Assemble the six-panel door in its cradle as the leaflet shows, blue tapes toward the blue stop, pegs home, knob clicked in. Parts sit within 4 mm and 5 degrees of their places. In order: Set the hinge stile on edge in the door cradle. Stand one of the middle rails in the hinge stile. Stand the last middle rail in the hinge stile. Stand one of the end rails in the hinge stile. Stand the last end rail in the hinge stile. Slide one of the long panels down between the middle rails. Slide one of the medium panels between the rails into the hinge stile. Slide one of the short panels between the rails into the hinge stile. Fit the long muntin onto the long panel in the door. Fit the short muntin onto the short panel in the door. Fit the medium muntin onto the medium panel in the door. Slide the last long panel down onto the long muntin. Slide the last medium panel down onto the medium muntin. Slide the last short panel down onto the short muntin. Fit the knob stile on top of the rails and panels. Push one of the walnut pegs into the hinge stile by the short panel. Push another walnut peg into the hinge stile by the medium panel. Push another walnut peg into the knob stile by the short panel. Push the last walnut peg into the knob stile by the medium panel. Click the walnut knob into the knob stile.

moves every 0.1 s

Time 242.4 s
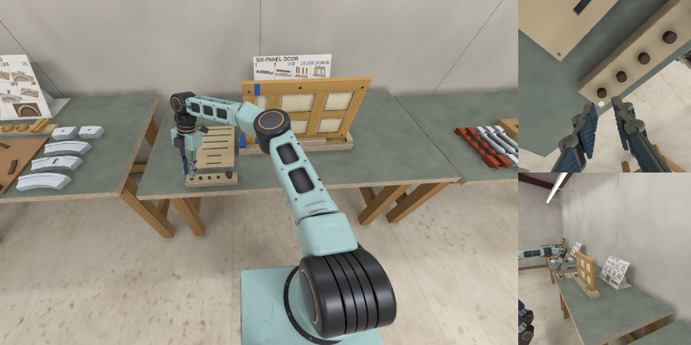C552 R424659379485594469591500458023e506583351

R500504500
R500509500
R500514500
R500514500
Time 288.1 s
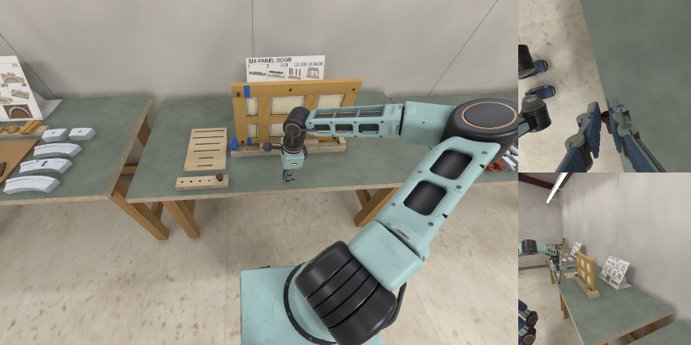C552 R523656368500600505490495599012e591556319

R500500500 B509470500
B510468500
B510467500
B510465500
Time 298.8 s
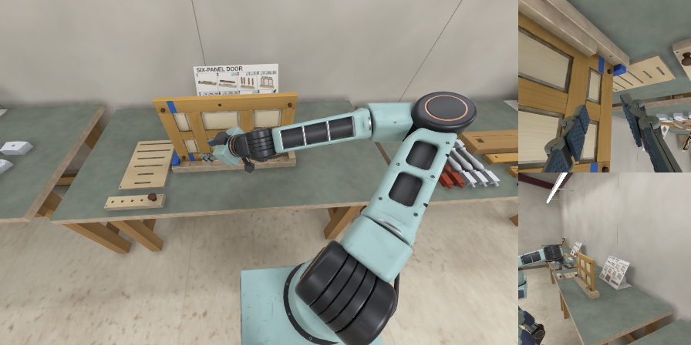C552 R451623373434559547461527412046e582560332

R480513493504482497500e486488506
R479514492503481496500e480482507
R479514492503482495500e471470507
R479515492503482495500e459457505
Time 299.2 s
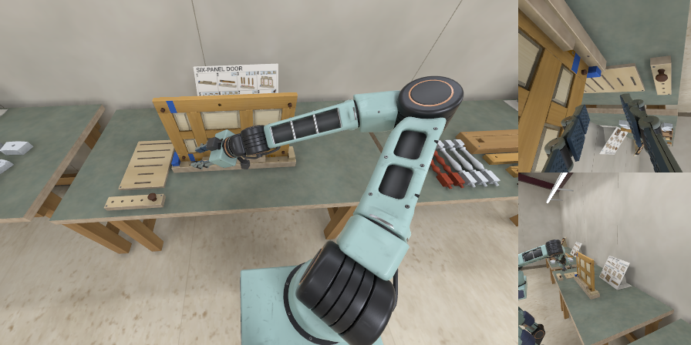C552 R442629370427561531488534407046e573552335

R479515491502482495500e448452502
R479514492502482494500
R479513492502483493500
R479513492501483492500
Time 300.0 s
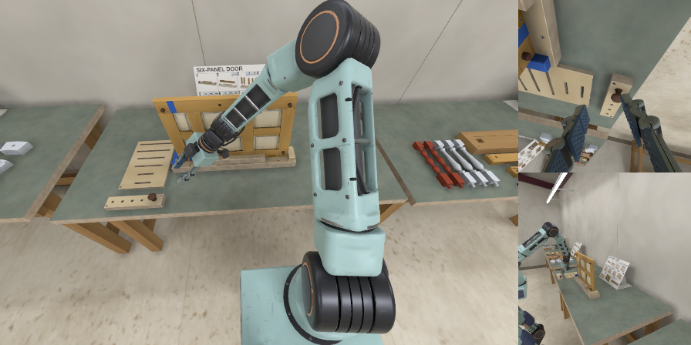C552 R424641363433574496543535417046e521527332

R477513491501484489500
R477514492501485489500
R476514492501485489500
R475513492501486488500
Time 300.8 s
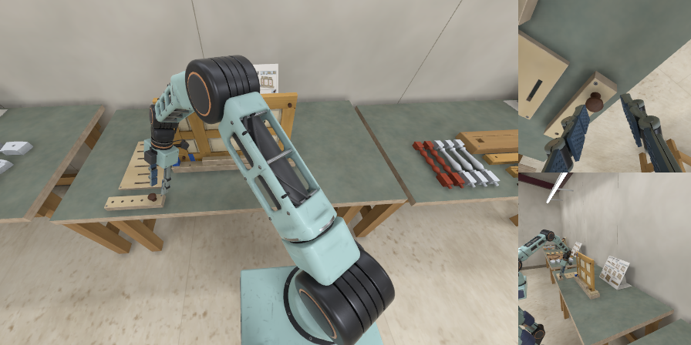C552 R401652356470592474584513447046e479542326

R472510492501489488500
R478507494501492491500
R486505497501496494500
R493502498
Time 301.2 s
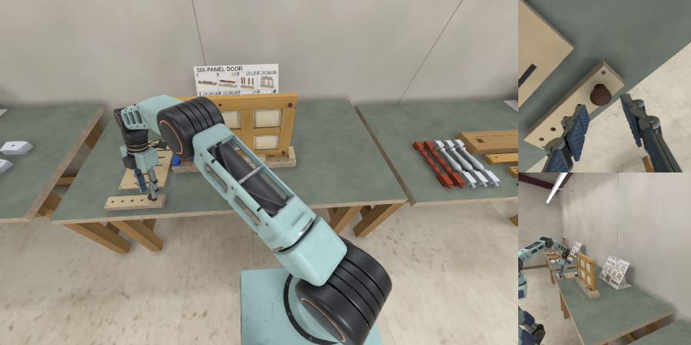C552 R392655353487595473591500458046e466557322

hold
hold
R500499501
R499500501500499500500
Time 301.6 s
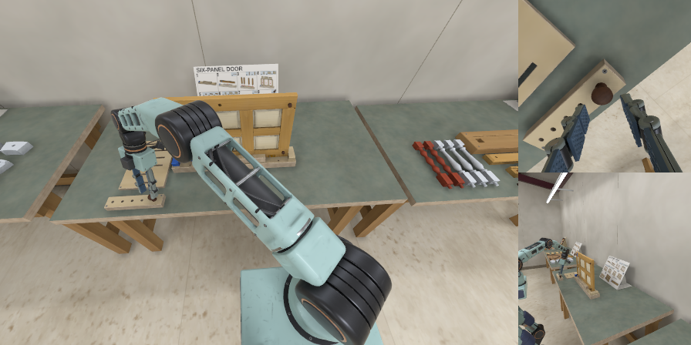C552 R392655353488595473591500458046e465557322

R499505500
R500512500
R500517500
R500518501
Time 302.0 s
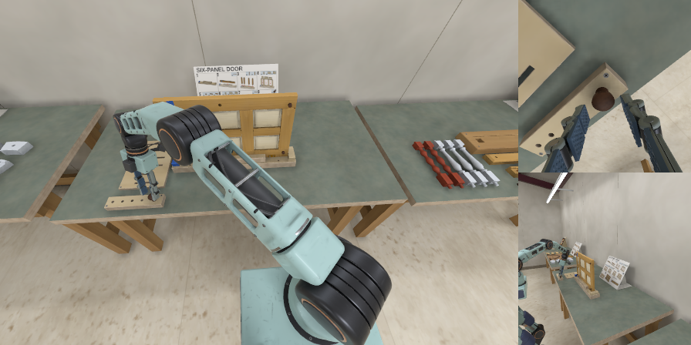C552 R391659353488595473591500459046e464561323

R500514500
R500508500
R500503500
hold
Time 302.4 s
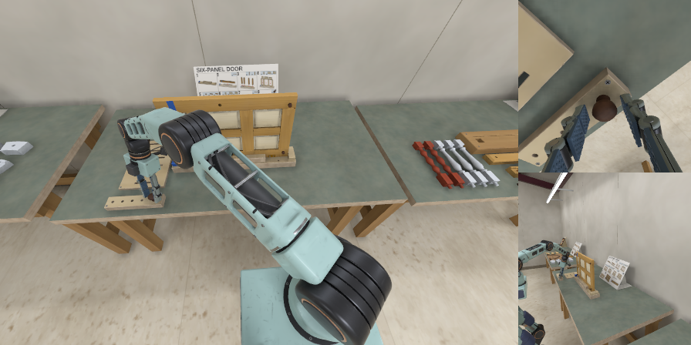C552 R391664353488595473591500459046e464563323

hold
R500500500500500500474
hold
hold
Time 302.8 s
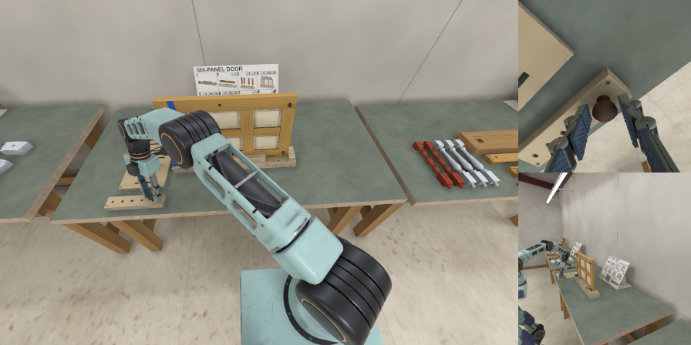C552 R391664353488595473591500459035e464563323

hold
hold
hold
hold
hold
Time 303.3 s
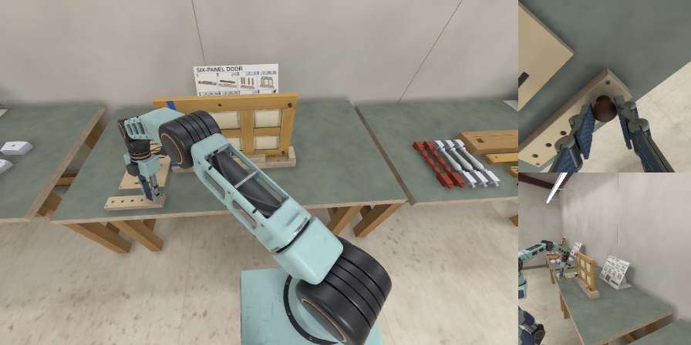C552 R391664353488595473591500459029e464563323

R500493500
R500486500
R501481500
R503479499501500500500
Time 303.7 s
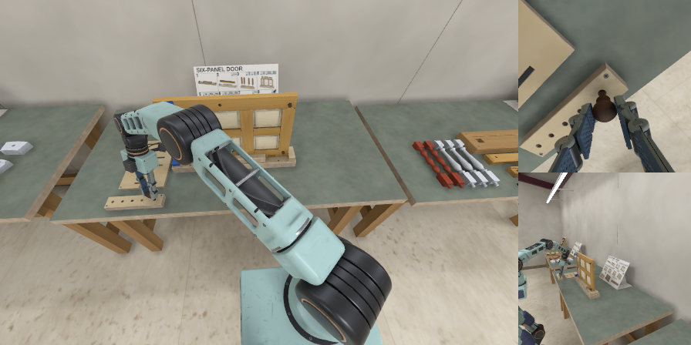C552 R392658353488596473591500459029e465560323

R512472499503500499500
R522464499506500497500
R530459499508501497500e516445479
R532458499508501496500
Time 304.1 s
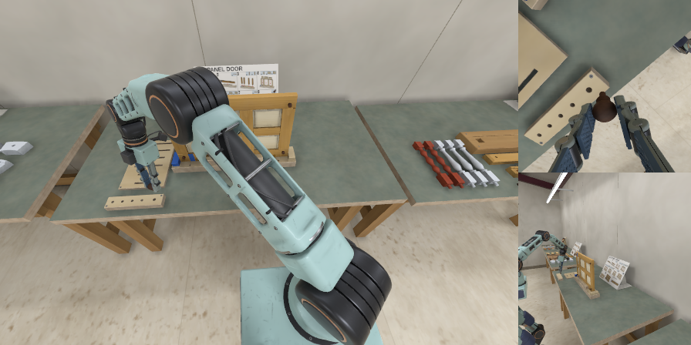C552 R402642353490598483590502457029e471541317

R534456500509500495500
R536457502510499494500
R537459503511498494500
R538460506512498493500
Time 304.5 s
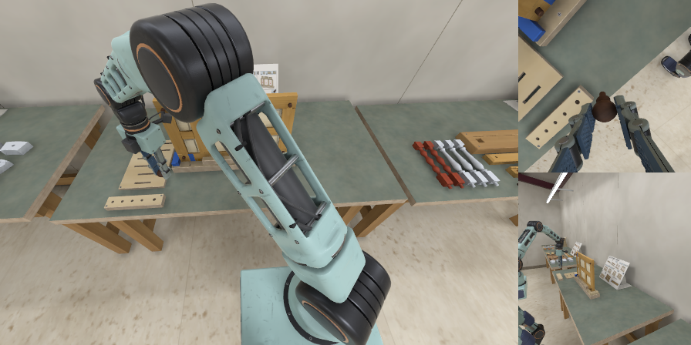C552 R418624354497600499591503459029e480521305

R540462508513497491500
R540466510514496490500
R539470513515495490500
R537476514515494490500
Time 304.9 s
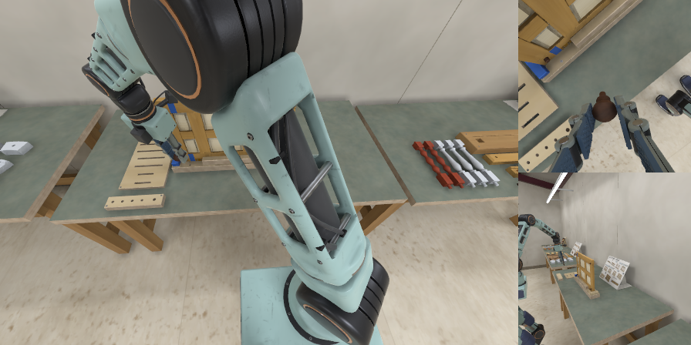C552 R433611358507598517593500464029e489509293

R534481516515493489500
R530486516515492489500
R526491516515492489500
R523494517515493490500
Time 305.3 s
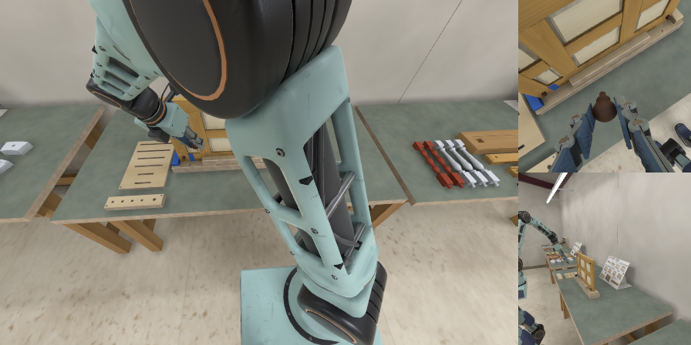C552 R448605365519589542596491475029e494504286

R522497517516493490500
R520499516516492491500
R517500516516492492500e496499487
R515501516516492493500
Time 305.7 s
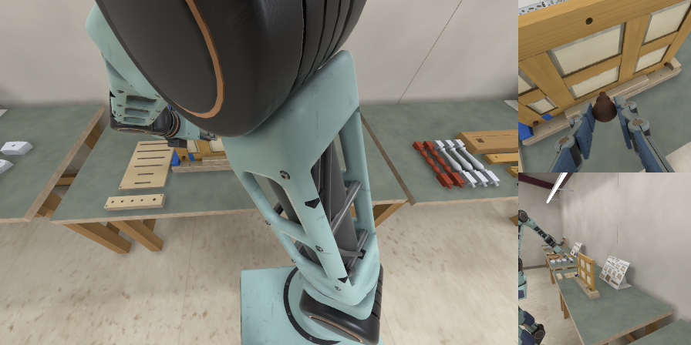C552 R456604372523573564597484483029e494503281

R514502516517492494500
R513502516517493496500
R511502514517493498500
R510502514518492499500
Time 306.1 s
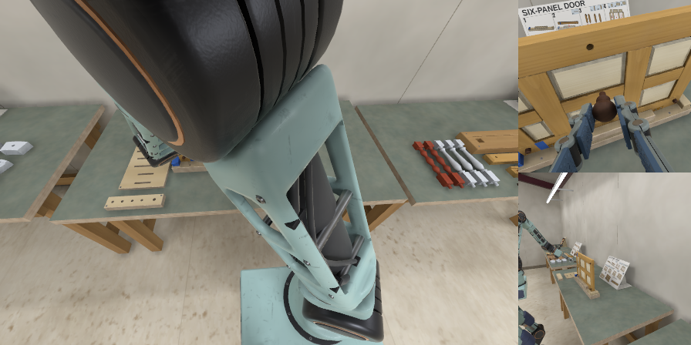C552 R462605379518553583598483489029e491504278

R508500512517492501500
R506497511516492504500
R504492509514491508500
R502487507511490510500
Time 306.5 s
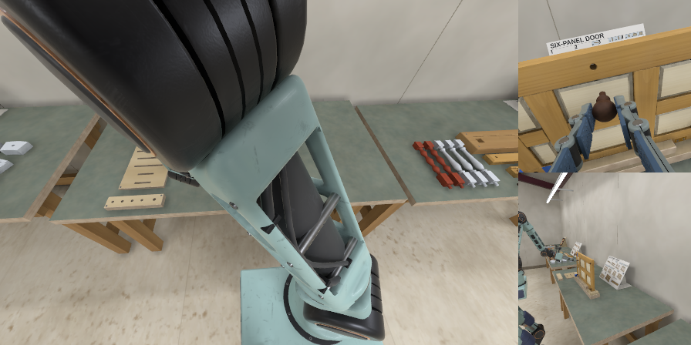C552 R464602384503534594600492499029e487506278

R500484506507492509500
R499484507503494507500
R498489510
R499495513501499501500
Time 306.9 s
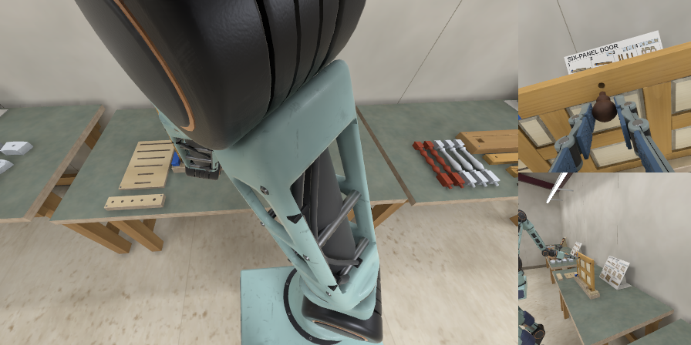C552 R463597387494529595600501506029e493503279

R498499509
hold
R500500500
R500500500
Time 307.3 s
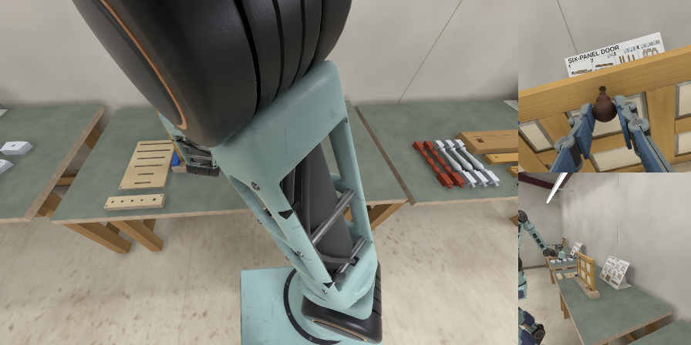C552 R463597389494529596600500507029e492504280

hold
R501500502
R501500504
R500500505
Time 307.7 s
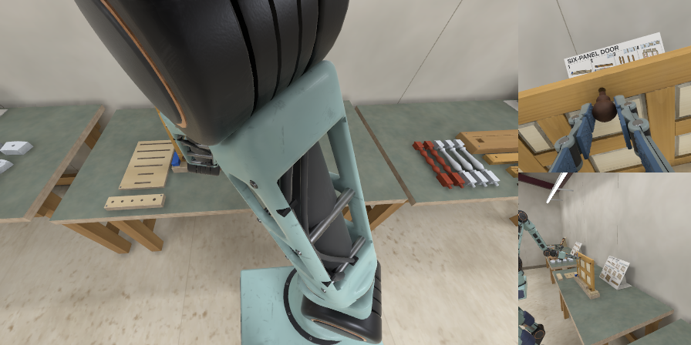C552 R464597390494529596600500507029e492504280

R499500505
R500500505
R500500505
R500500505
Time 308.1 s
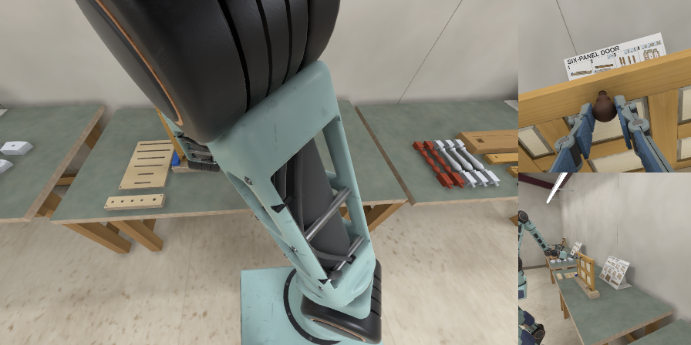C552 R463597392494529596600500507029e491505281

R500500504
R500500504
R499500505
R499499505499500500500
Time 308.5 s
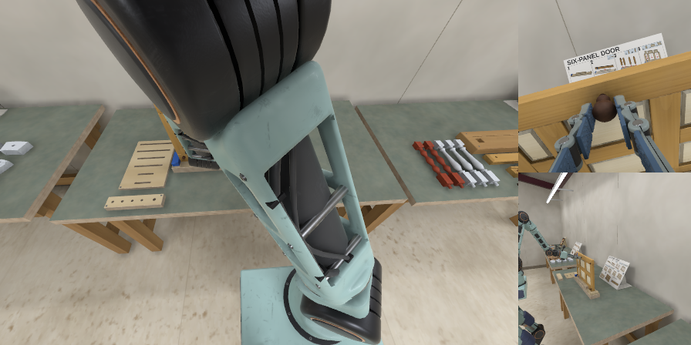C552 R463597394494529596600500507029e490505282

R500499505498500500500
R500498505498500500500
R500499506498500500500
R500499506498500500500
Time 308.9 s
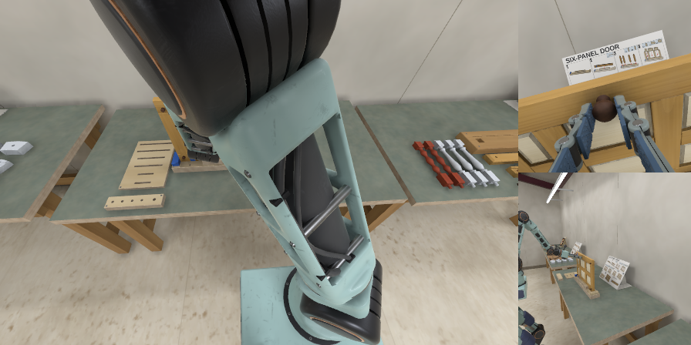C552 R463596397494532595600500506029e491505283

R500499505498500500500
R500499504
R500499504
R500500505500500500500
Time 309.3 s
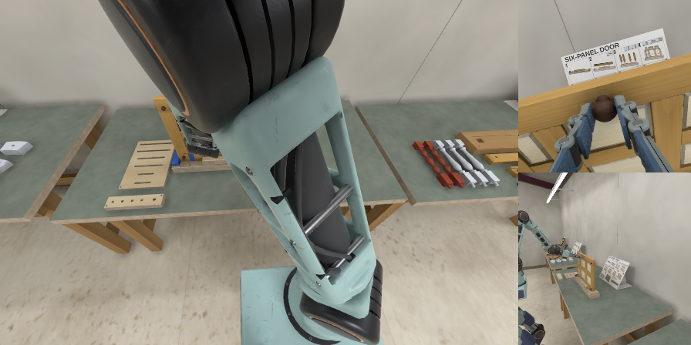C552 R463596399494533594600501507029e492505283

R500500505
R500500504
R500500504499500500500
R500500505
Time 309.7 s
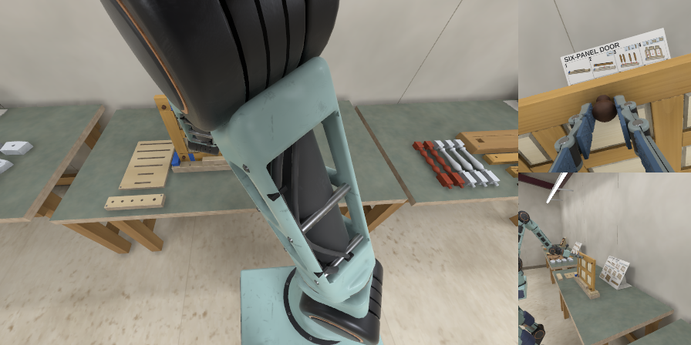C552 R463596400494534594600501507029e491505284

R500500506
R499500508
R499500509
R499500510500500500500
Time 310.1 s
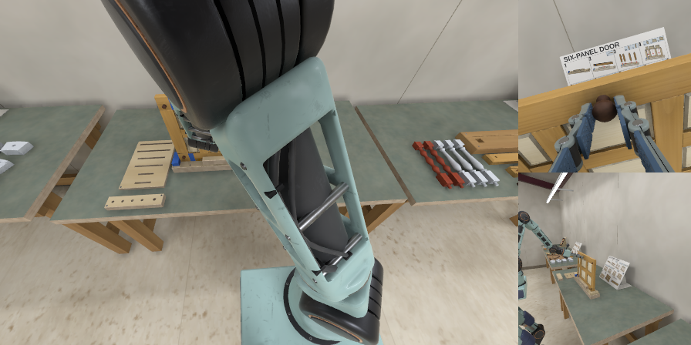C552 R463596402494535593600501507029e491505285

R499501511
R499501512500500500500
R499501513
R500502502
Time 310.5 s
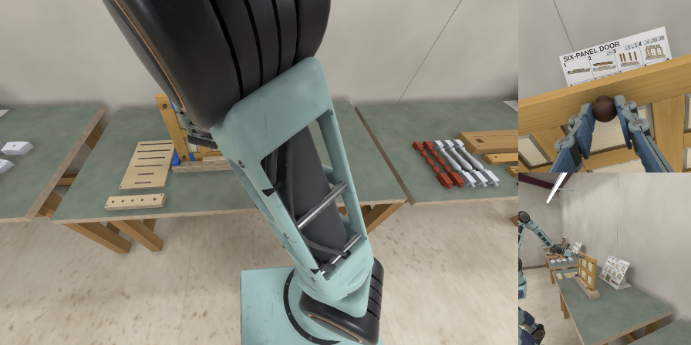C552 R463596403494536593600501507029e491506286

hold
R500501503
hold
hold
hold
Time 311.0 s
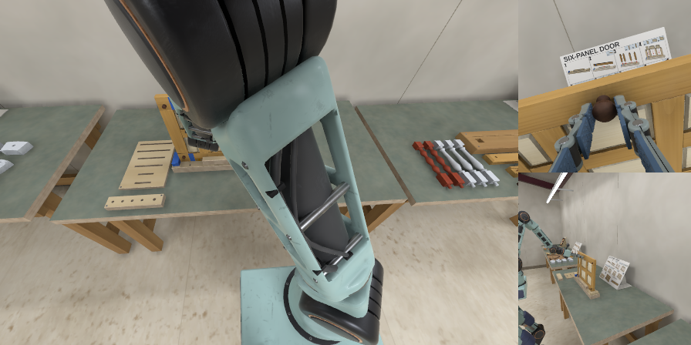C552 R463596402494535593600501507029e491505285

R500501502
R500501498501500500500
R501501495502500500500
R501501493
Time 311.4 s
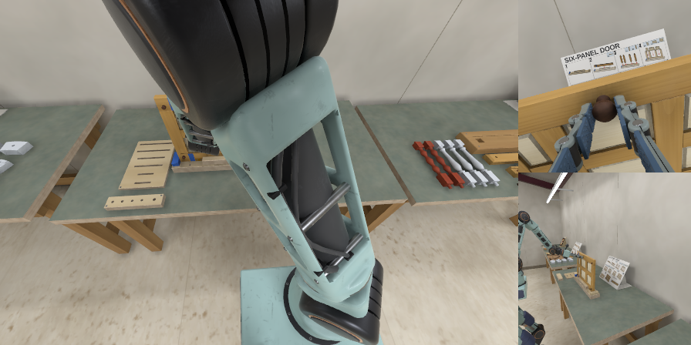C552 R463596400493533594600500507029e491505284

R501501492502500500500
R501501491502500500500
R500501492502500500500
R500501495502500500516
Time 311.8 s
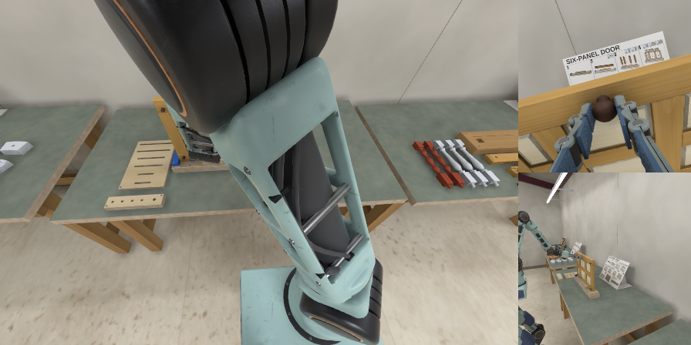C552 R463596396493530595600501507029e491505283

R500501497
hold
hold
hold
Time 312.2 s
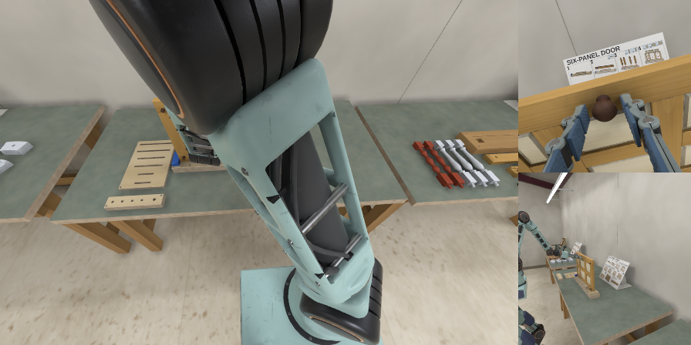C552 R463597396493529595600500507046e491505283

Re506499505
Re512498511
Re515497514
R500501500e514498514
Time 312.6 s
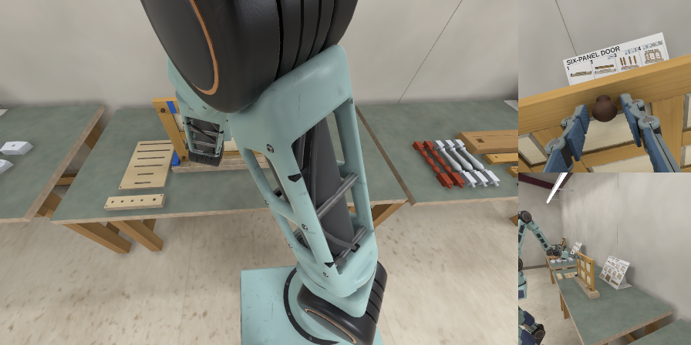C552 R463597396494529595600500507046e495504287

R500501500500500501500e514499513
Re515499513
Re515499513
Re514500512
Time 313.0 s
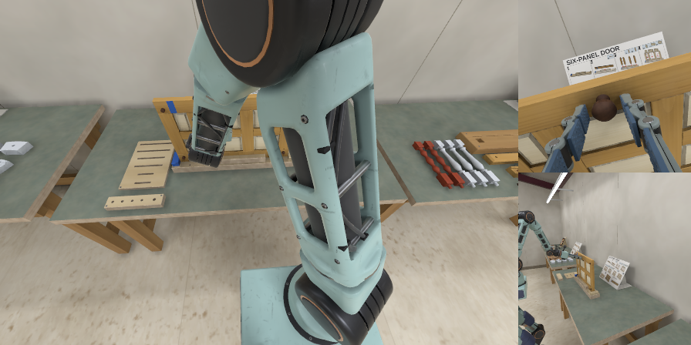C552 R463597396494529595600501506046e501504293

Re514500512
R499500500e515501513
Re515501513
Re515502514
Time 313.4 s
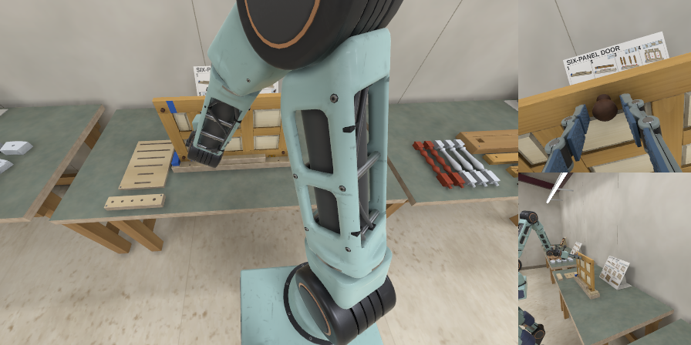C552 R463597396494529595600501506046e507504299

Re515502514
Re516503515
Re517504516
Re518505516
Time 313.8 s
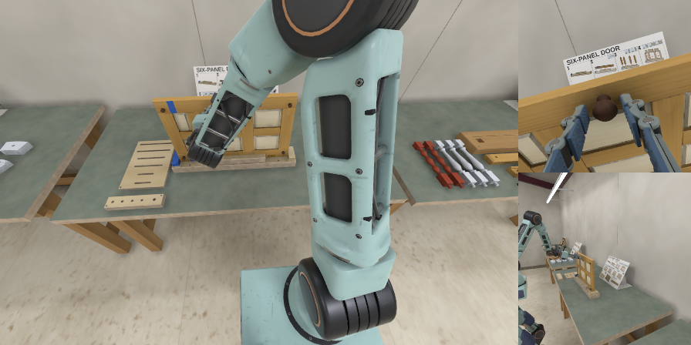C552 R463597396494529595600501506046e514506305

Re519507517
R500499501e520509519
Re521510520
Re522513522
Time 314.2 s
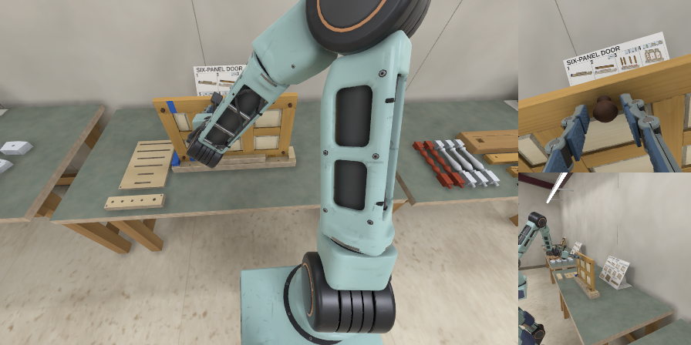C552 R463597396494530595600500506046e522510313

R500500500e523516523
Re524518525
Re525522526
Re525525526
